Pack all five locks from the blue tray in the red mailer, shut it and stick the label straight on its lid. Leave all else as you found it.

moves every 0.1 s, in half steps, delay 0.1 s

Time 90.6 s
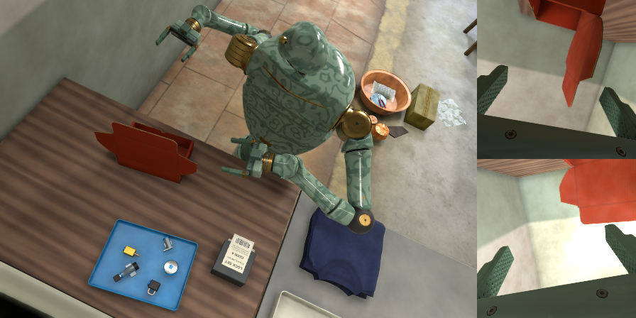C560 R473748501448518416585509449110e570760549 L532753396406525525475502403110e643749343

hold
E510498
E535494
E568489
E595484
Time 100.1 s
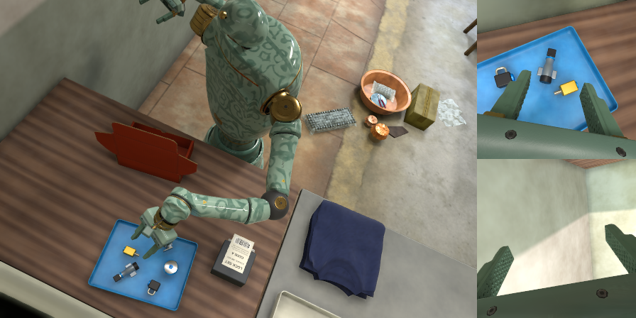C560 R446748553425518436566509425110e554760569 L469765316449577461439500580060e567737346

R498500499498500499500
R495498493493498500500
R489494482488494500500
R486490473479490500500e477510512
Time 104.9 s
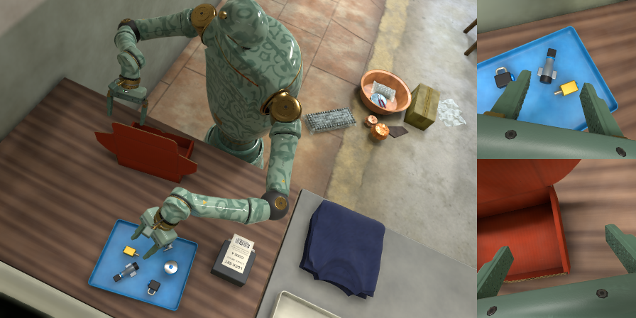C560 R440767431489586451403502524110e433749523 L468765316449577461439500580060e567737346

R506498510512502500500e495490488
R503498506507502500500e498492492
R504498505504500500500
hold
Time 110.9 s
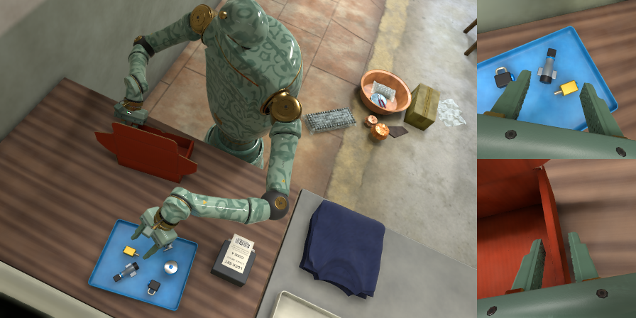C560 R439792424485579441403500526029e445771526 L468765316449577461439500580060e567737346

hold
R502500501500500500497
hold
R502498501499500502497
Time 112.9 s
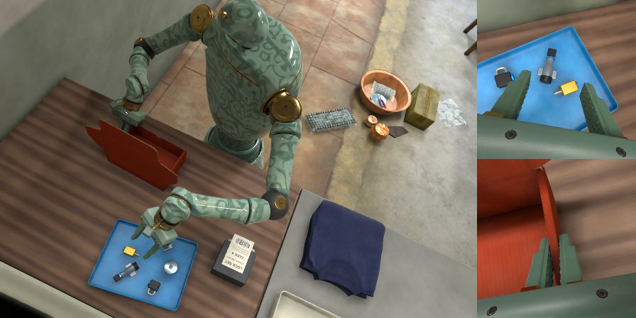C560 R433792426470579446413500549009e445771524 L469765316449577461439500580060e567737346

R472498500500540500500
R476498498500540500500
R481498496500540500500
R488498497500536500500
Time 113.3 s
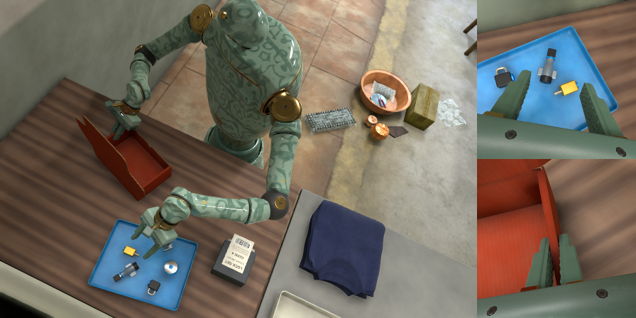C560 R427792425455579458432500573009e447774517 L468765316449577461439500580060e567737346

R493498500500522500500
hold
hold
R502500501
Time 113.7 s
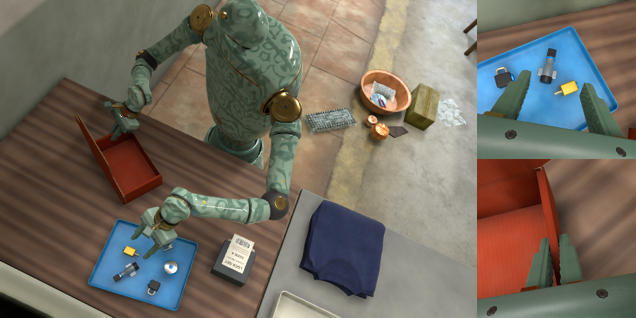C560 R425792425450579465442500582009e449775512 L468765316449577461439500580060e567737346

R502500501500500500521 L504500500500500500503
L516504500502496497500
R502496501 L535510500505492496508
R507484504 L558518499510486492500
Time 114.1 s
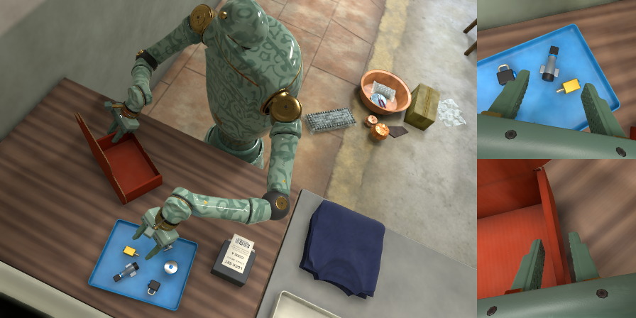C560 R425792425450579465442500582030e449775512 L470765316450577461439500579063e568737346

R512468507 L578528497512482488508
R515450514499496502500 L593538496514478485500
R512438519499488502500 L595548495514478485500
R500442521497478501500 L571560493512482488500
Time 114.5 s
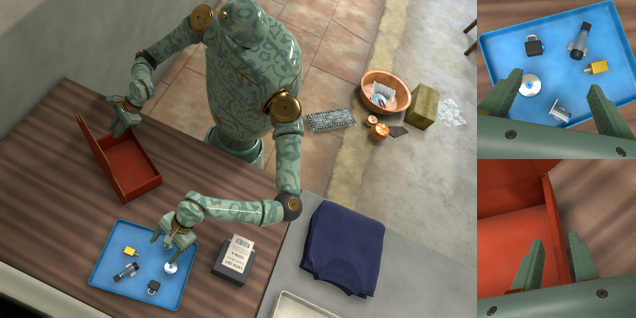C560 R428784427450579463440500580030e449775511 L488773315463585462428499569078e577736345

R487458518495468501503 L538566490507488492500
R478470517495464501500 L514558492503494495500
R477474516495462501500 L501538494501498498503
R478474515495462501500 L499518497
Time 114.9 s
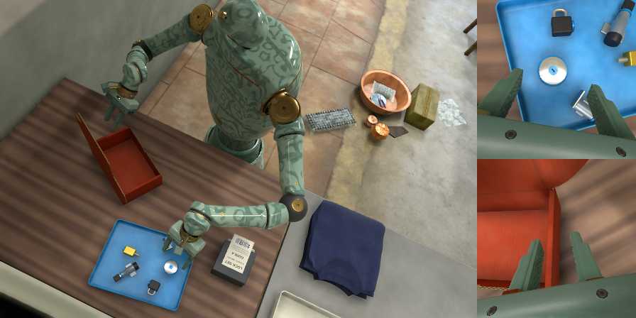C560 R425776431460577450424502565033e444770520 L495785313470588464423500563079e583739346

R478476515494462503500
R477476516494462503500
R478474517495462501503
R478474517495464501500
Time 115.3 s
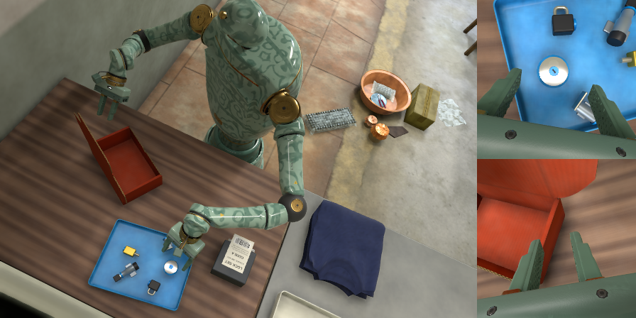C560 R420771434475574438409503541033e442766530 L495787312470588464423500563081e582740346

R478474517494464503500
R478476517494462503500
R478476517494462503500e495490509
R478476517495462501500e493490500
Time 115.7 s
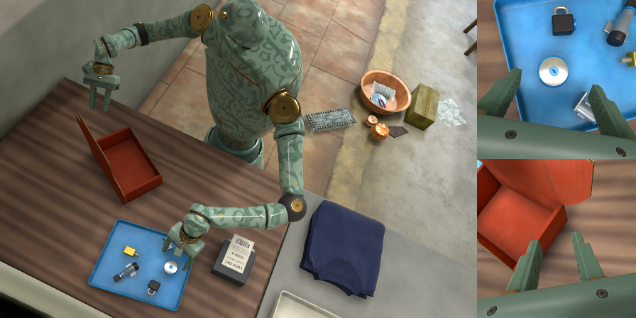C560 R415765438492571430401502514036e441762536 L495787312470588464423500563081e582739346

R478476517495462501503
R477476519495464501500
R480478518494466503500
R484480516496470502500
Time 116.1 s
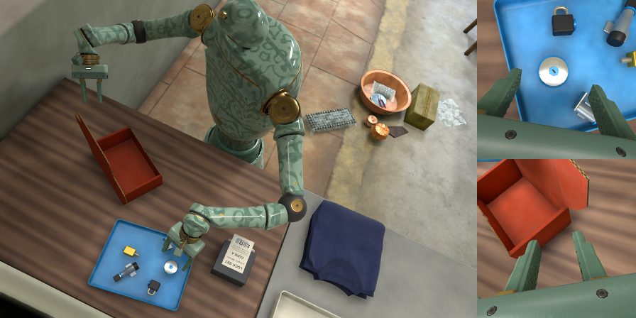C560 R410761442511568428401502487039e439759535 L495787312470588464423500563081e582740346

R488484512496478502500
R494492506497488501500
hold
hold
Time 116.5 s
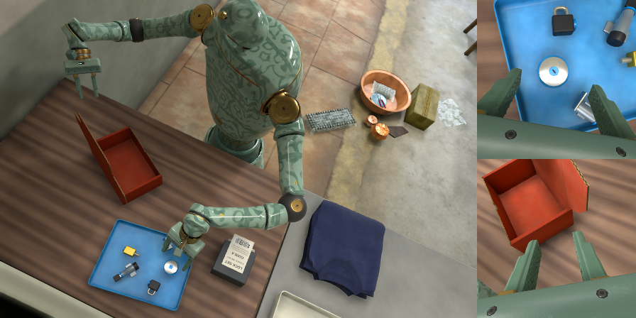C560 R408758444520566428404500473039e437756533 L495787312470588464423500563081e582740346

R502498501
L500502500
L498510499
L496520495
L493534492
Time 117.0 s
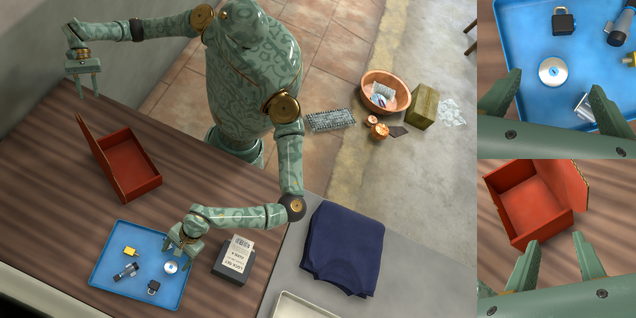C560 R408758444520567428404500473039e437756533 L494787312470588464423500563081e582740346

L493544489
L493544489
L493540489
L494532494
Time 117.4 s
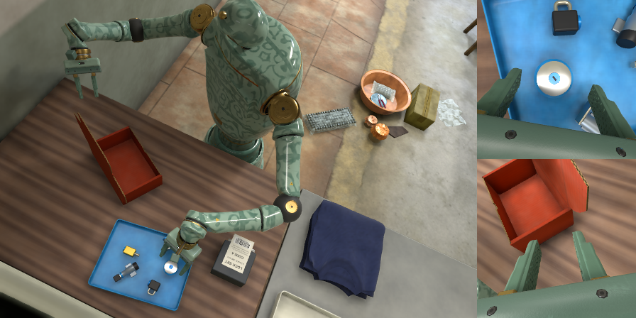C560 R408758444520567428404500473039e437756533 L492796310470588464423500563081e579744347

L496524495
L499512497
hold
hold
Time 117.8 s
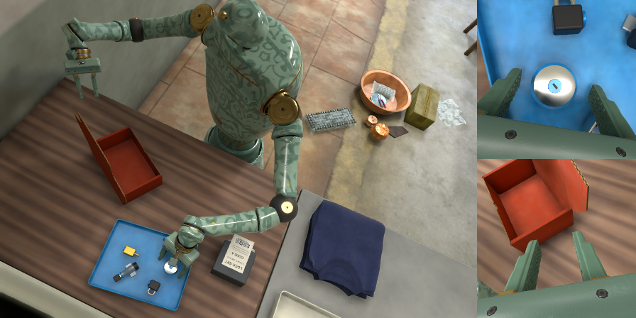C560 R408758444520567428404500473039e437756533 L491802308470588464423500563081e578746348

L502498501500500500460
L502498501500500500460
L500500500500500500460
L499500502500500500490
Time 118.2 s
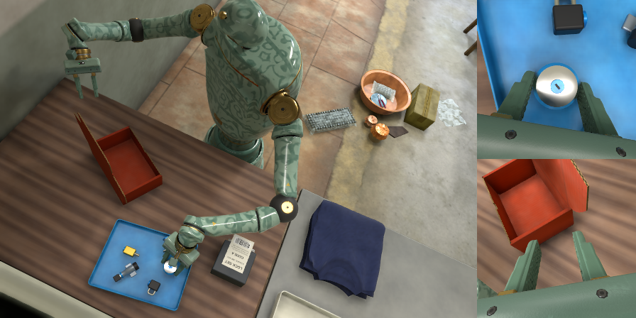C560 R408758444520567428404500473039e437756533 L492801309470588464423500563050e578746347

L500500500500502500490
L500500500500502500490
L500500500500500500500
hold
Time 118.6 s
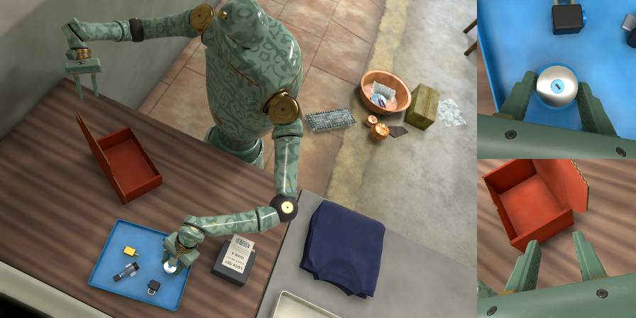C560 R408758444520567428404500473039e437756533 L491801309470588464423500564050e578746348

hold
hold
hold
L502482504
L503464506
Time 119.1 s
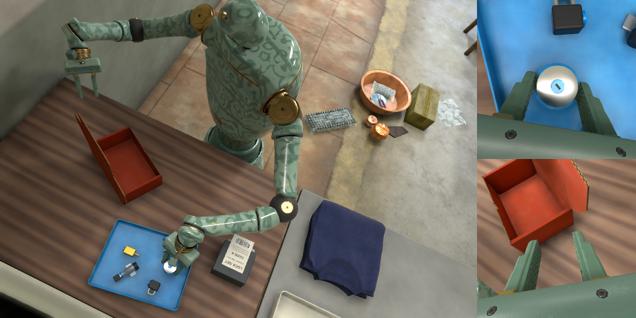C560 R408758444520567428404500473039e437756533 L491801309470588464423500564050e578746348

L503438511
L499422522e505466491
L480420546501502498500e488468493
L462434568504504498500e468478495
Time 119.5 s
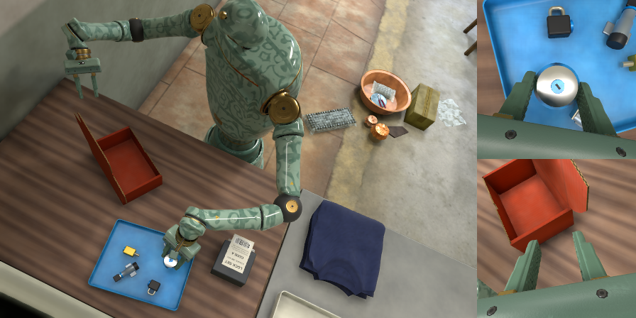C560 R408758444520567428404500473039e437756533 L491788312470588464423500564050e579742346

L446458584505506496500
L439474592505506496500
L436482594504506498500
L438482594502506497500
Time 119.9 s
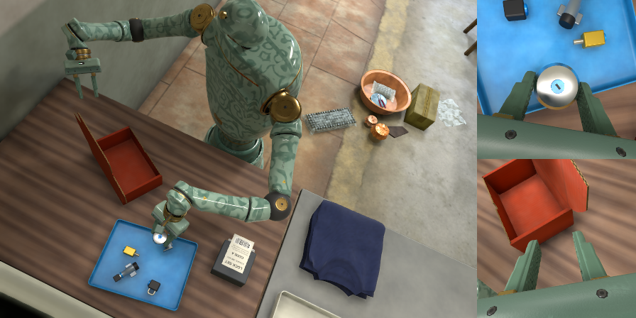C560 R408758444520567428404500473039e437756533 L480780330471590467426500567050e570739346

L438482594503506495500
L437482593504506498500
L436482594504506498500
L439482592504506498500
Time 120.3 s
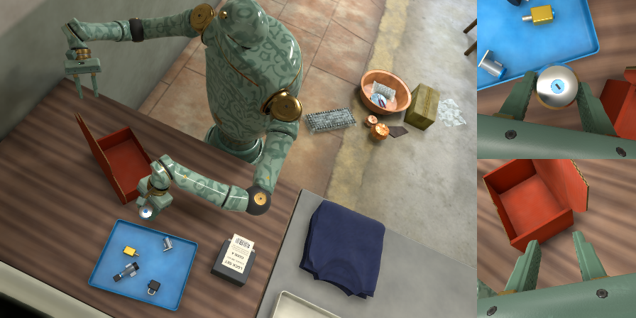C560 R408758444520567428404500473039e437756533 L467777350472592471429501570050e554738349

L440482595505506496500
L441484593504506498500
L445486595504506498500
L449490600505506496500
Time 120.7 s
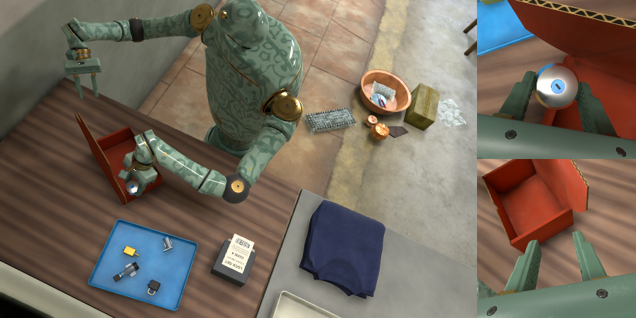C560 R408758444520567428404500473039e437756533 L454774370474593474432501573050e536736356

L460496604505508496500
L470500607505508496500
L488508609507510495500
L500518607508510493500
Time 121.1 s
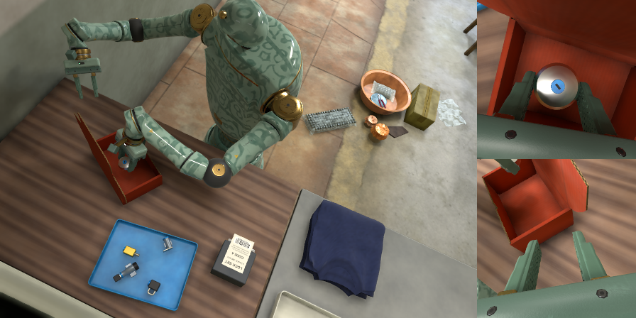C560 R408758444520567428404500473039e437756533 L445774392476595479436501577050e522733367

L509534600508510493500
L510546587506510494500
L505558554
L499568525503504499500
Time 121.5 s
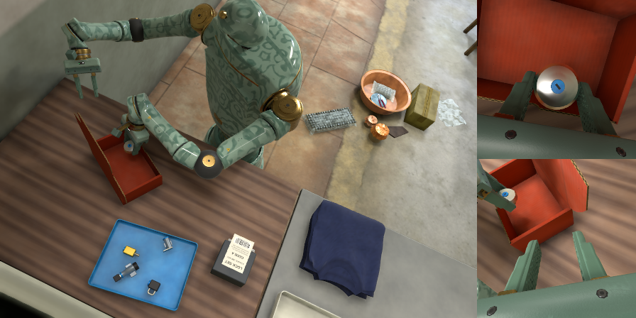C560 R408758444520567428404500473039e437756533 L446782412480597485441500581050e515736375

L497570505503502499500
L495564497
L496552495
L498538496
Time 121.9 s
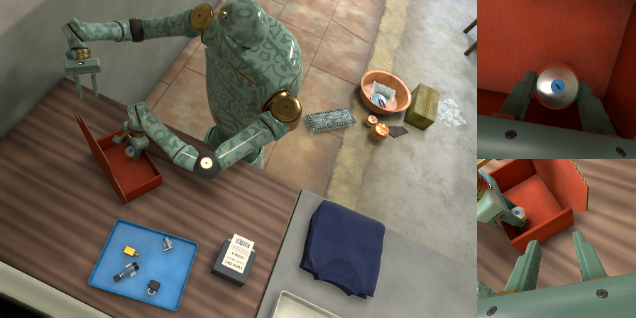C560 R408758444520567428404500473039e437756533 L445797413480597486442500581050e516745379

L498518499
hold
L502496501
hold
